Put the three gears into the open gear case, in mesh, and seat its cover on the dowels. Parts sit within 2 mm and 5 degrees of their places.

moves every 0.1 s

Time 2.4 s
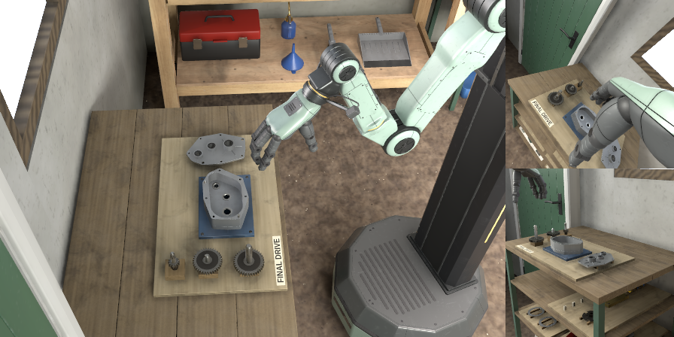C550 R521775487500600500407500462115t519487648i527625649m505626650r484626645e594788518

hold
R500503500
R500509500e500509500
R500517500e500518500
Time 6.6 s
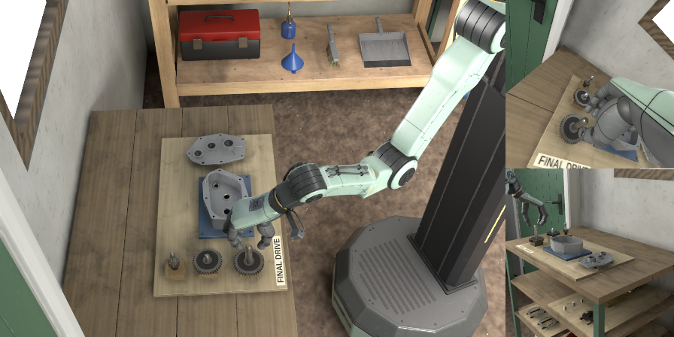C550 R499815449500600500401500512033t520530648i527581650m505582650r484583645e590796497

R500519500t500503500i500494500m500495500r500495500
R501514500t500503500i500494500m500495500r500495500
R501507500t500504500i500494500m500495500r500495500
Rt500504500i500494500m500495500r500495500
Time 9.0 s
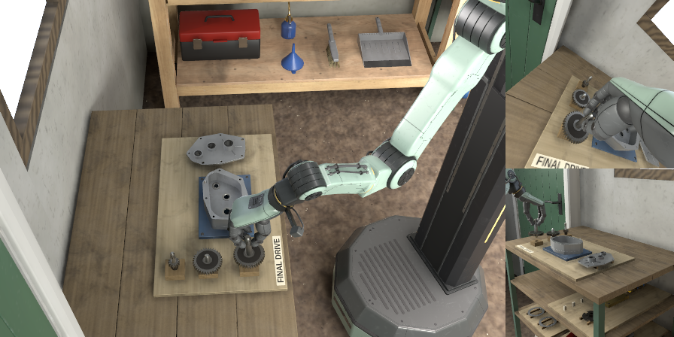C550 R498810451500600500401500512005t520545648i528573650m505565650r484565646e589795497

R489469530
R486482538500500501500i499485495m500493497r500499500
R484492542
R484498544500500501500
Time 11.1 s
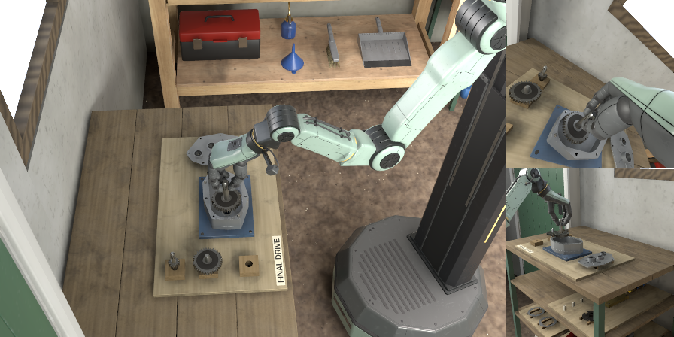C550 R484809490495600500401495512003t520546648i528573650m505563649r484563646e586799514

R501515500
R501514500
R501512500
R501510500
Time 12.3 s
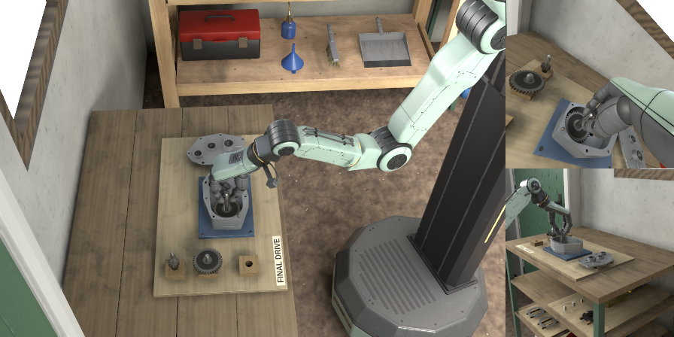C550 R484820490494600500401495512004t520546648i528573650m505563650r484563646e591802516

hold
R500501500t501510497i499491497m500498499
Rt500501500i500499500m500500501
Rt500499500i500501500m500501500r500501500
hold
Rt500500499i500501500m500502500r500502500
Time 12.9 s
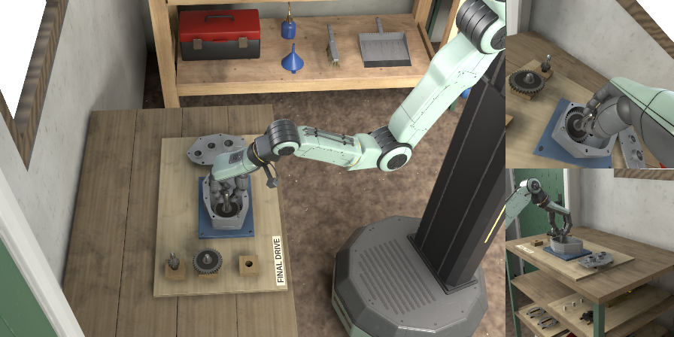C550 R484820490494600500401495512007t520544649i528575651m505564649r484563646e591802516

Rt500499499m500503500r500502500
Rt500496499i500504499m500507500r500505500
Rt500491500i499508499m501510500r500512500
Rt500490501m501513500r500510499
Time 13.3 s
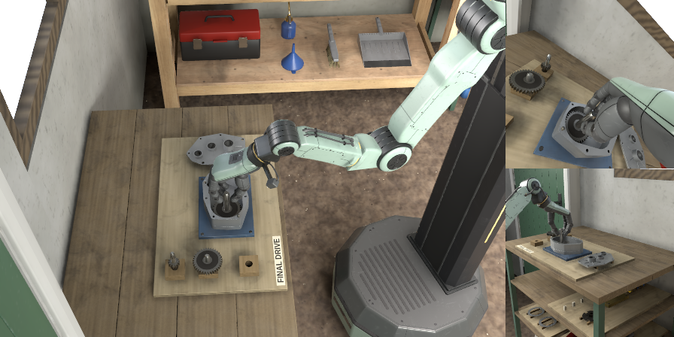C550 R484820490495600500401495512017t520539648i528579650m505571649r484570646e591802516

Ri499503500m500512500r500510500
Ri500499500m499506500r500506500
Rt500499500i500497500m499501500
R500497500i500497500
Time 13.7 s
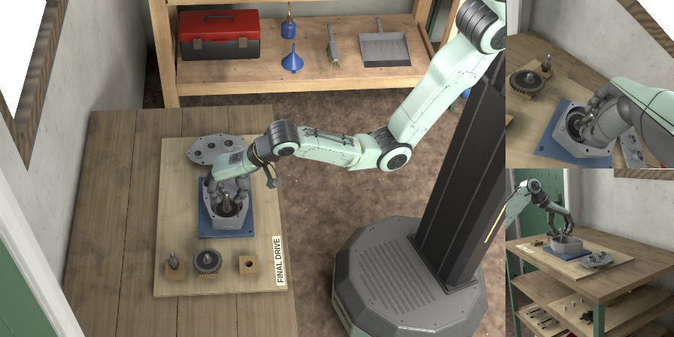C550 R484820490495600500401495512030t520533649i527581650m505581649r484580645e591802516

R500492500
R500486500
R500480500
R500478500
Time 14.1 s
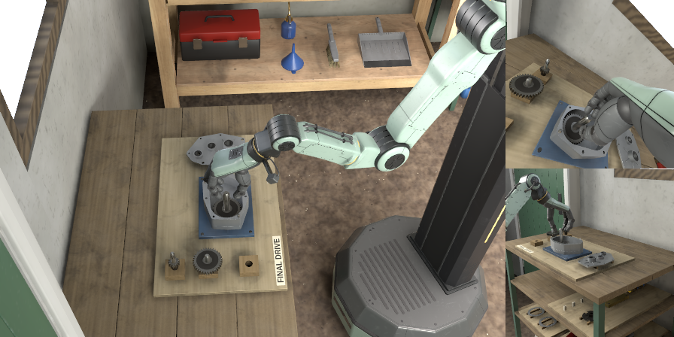C550 R484814490494600500401495512028t520533648i527580650m505580649r484580645e589801515

R500480500
R500487500
hold
hold
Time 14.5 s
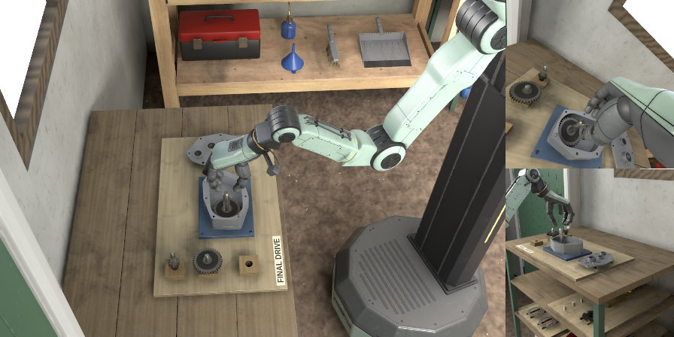C550 R484808490495600500401495512028t520533648i527580650m505580649r484580645e586799515

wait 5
Rt500499501i500502501m500499500
Rt500489502i499514502m500491495r500494497
Rt500474502i496529502m502475473r501478483
Rt500466500i494534499m502474454r502467457
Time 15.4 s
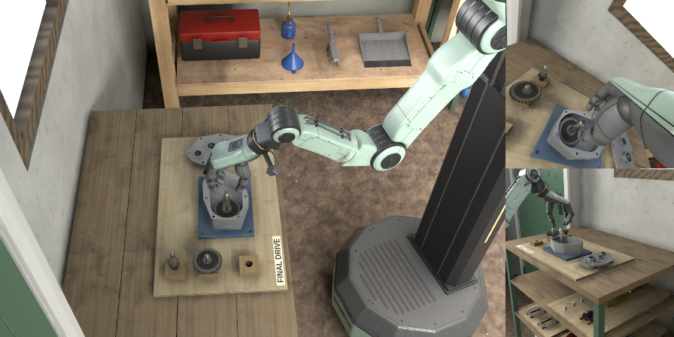C550 R484808490495600500401495512042t519521651i526595653m505567639r484570639e586799515

Rt500468497i494529496m503485453r502477447
Rt500479496i496517496m501498474r501493457
Rm500499490r501500482
Rt500496499m500500495r501500494
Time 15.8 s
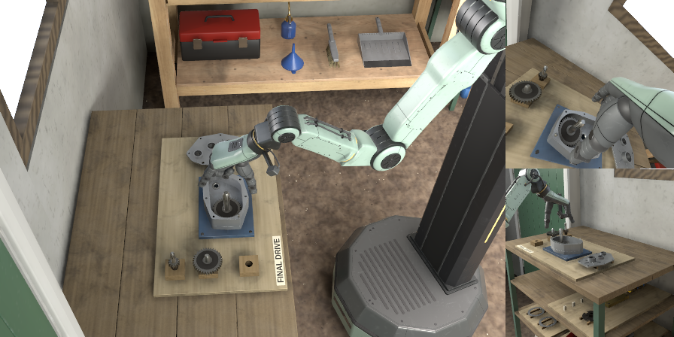C550 R484808490495600500401495512081t519488647i520625648m508552594r486548583e586799515

Rr500501497
R499500498t500509501i500497501
R498500495t500513502i500494502
R497500490t500514501i500491502
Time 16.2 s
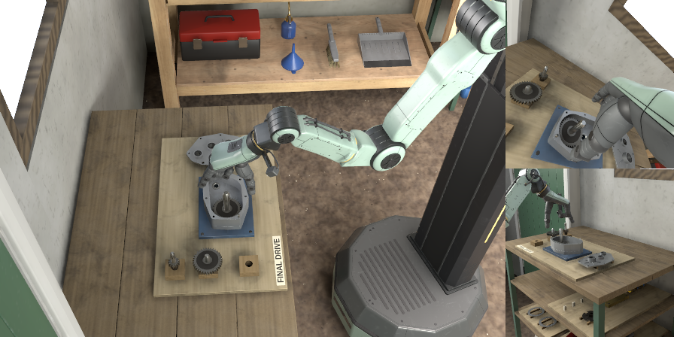C550 R483808489495600500401495512073t519495649i520622649m508552590r486549580e586799514

R496500486t500511500i500490501
R495500483500500499500t500511500i500490500
R494500480t500510500i500491499
R493500478500500499500t500511500i500491500
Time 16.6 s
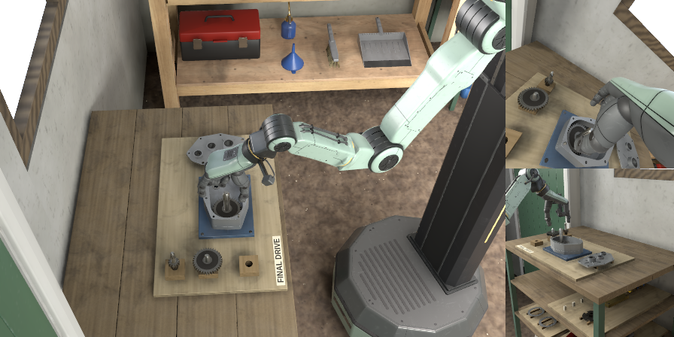C550 R481808481496600500401496512051t519510649i520608650m508552590r486549580e583796510

R493501476t500511500i500491500
R493501476t500509500i500490500
R493503476500500499500t500508500i500490500
R493504476t500508500i500490500
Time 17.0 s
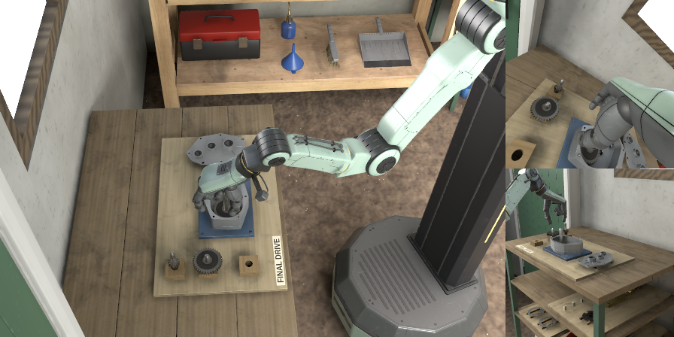C550 R478809471497600500401497512033t519522649i520596650m508552590r486549580e579792505

R493505477t500509500i500489500
R493506477500500499500t500508500i500489500
R493507477t500503500i500494500
R494508478t500502500i500494500
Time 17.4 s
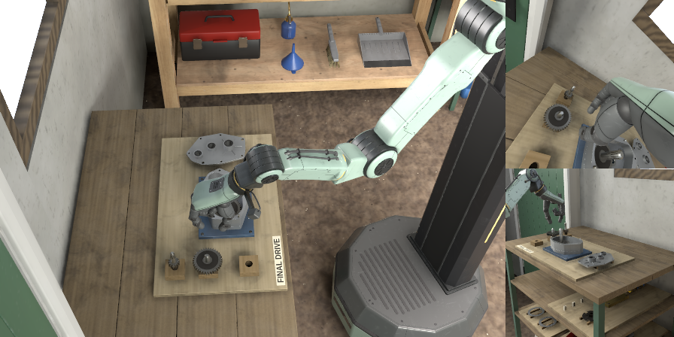C550 R475812460499600500401499512018t519531649i520584650m508552590r486549580e576788499

R494509479499500500500t501503499i501494499m500501499r500500499
R495509481499500499500t500501500i500498500m500501500r500499500
R495509484i500499500r500499500
R496508487500500500500i500501500
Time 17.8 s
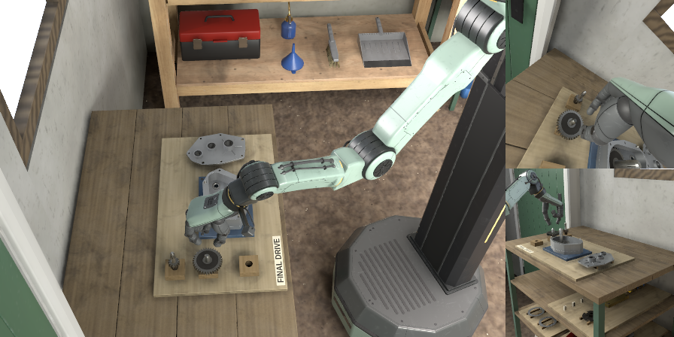C550 R472816452500600500401500512016t519532649i520580650m508553589r486548580e573784495

R497506490
R498503493r500501500
hold
R500500500
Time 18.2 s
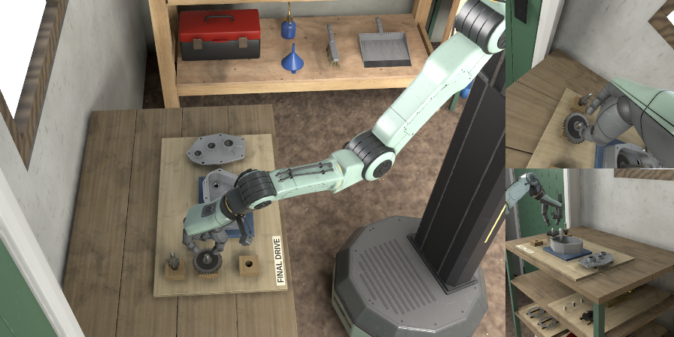C550 R471818448500600500401500512016t519532649i521581650m508553590r486549580e573783493

hold
hold
R500509500t500504500i500498500
R501517500t500506500i500496500
R501518501t500506500i500496500
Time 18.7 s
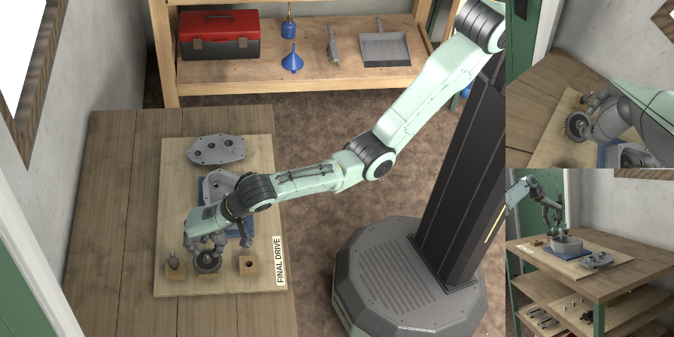C550 R471822448500600500401500512012t519535649i521579650m508553590r486549580e573784494

R500514500t500505500i500495500
R500508500t500505500i500495500
Rt500505500i500495500
Rt500501500i501495500
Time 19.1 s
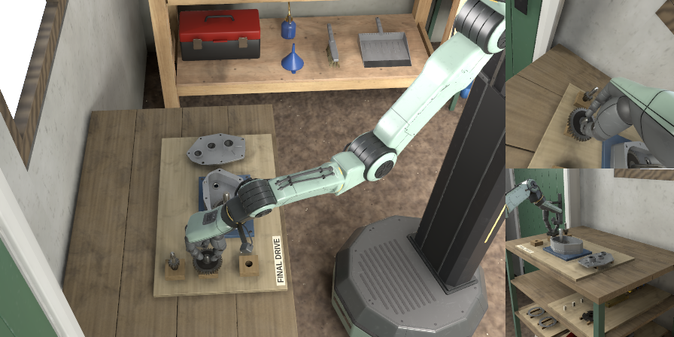C550 R471826448500600500401500512004t519540649i521573650m508553590r486549580e574784494

Rt500500499i501495500
Ri501495500
Rt500507499i500497499
Rt501514497i501491497m500500497r500500497
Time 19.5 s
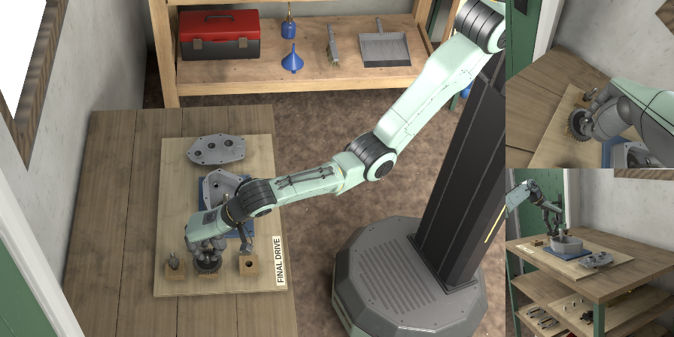C550 R471826449500600500401500512003t519539649i522569651m508553590r486549580e574784494

Rt502520494i502486494m500499496r500500496
Rt502519494i503484494m500500496
Rt502519494i503483494m500500496r500500497
Rm500500496r500500497
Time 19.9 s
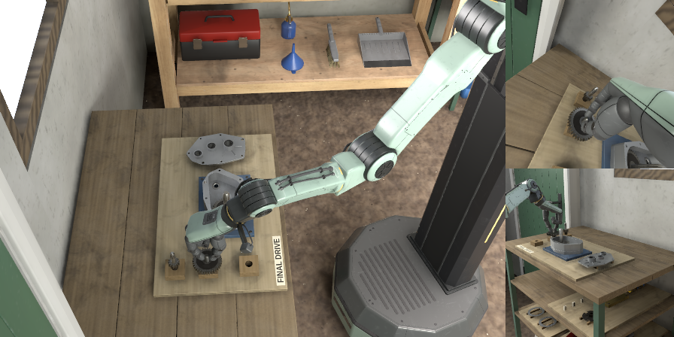C550 R471826448500600500401500512000t519542649i522569650m508553585r486549575e574784494

Rm500500496r500500497
Rm500500496r500501497
Rm500500496r500501497
R500498500
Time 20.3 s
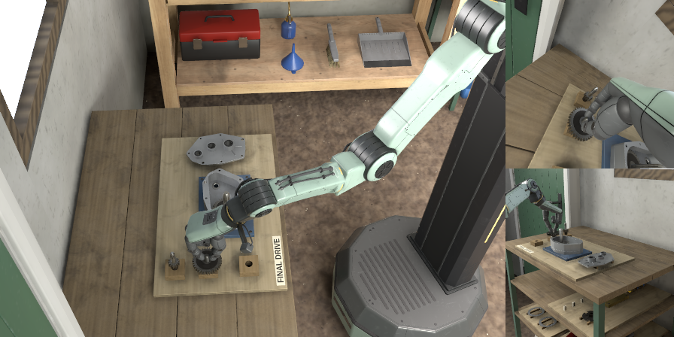C550 R471826448500600500401500512000t519542649i522569650m508553580r486550571e574784494

R500491500t503519494m500500497r500501497
R500481501
R500466504m500501498r500501498
R500456509
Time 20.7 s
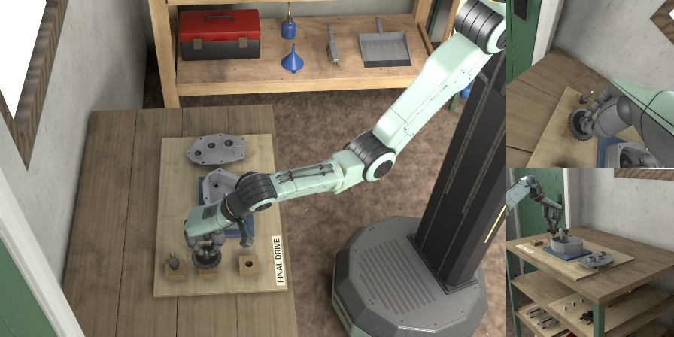C550 R471819449500600500401500512000t519543649i522570650m508553577r486551568e573783494

R499457522
R499466535
R498480545
R497490551
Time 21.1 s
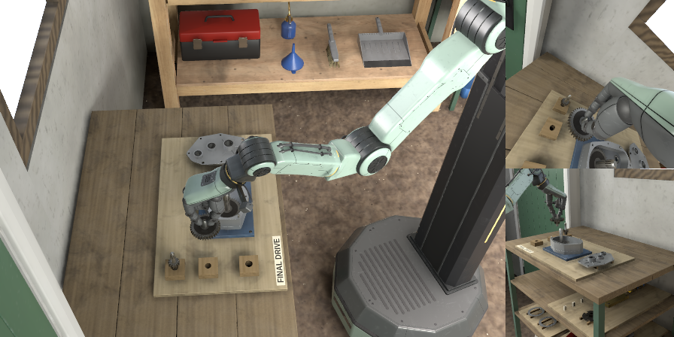C550 R471804463499600500401499512000t519543649i522570650m508554576r486551568e571784499

R498496553
R498498552
R499499551
R503500550501500501500
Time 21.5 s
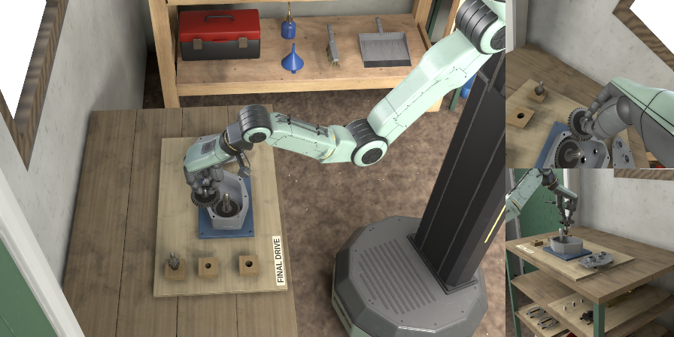C550 R470804486500600499401500512000t519543649i522570650m508554576r486551568e572789511

R514501545t504518494i503482493r500501499
R524503537
R526502522
R523502509
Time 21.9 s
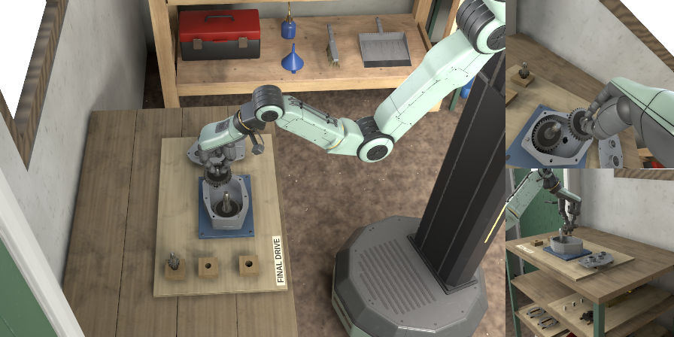C550 R479805503498600500401498512000t519543649i522570650m508554576r486552567e580796519

R513501501
hold
hold
hold
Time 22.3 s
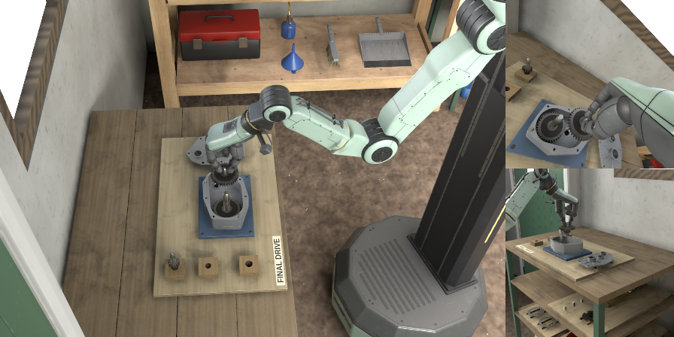C550 R482806503499600500401499512000t519543649i522570650m508554576r486552567e582798519

R501502501
R502507501500500501500
R501514501
R501519500
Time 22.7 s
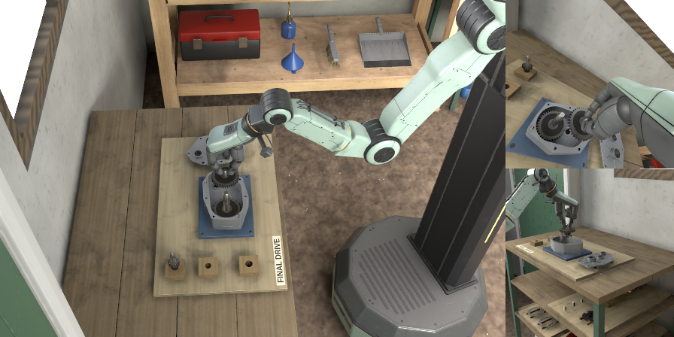C550 R482809503498600500401498512000t519543649i522570650m508554576r486552567e584799520

R501522499
R500522499
R500518500499496500500
R500512500499492500500
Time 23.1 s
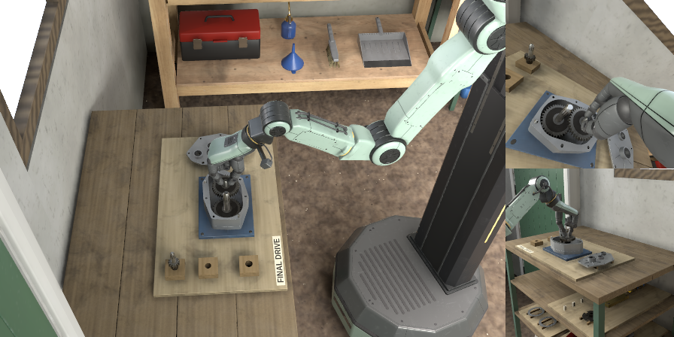C550 R482819503498600500400498509000t519543649i522570650m508554576r486552567e588801521

R500506501500487500500t505518494
R501501501500483501500
R501500500500481501500
R500501500500481500500
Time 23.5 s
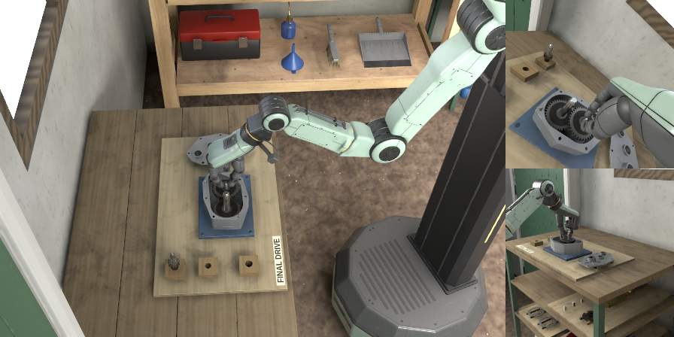C550 R482821503498600500401498485000t520543649i522570650m508554576r486552567e589802524

R499500500499481500500
R500499500499481500500
R500500500500482500500
R500500500500483500500
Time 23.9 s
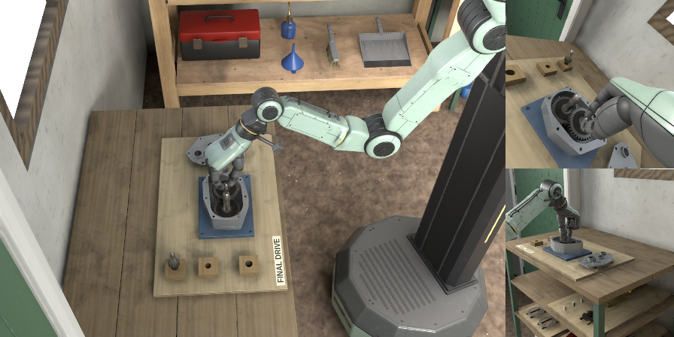C550 R482822503498600499410498457000t521543649i522570650m508554576r486552567e586801527

R500501500500486500500
R500502500499489500500
R501504500
R500505500
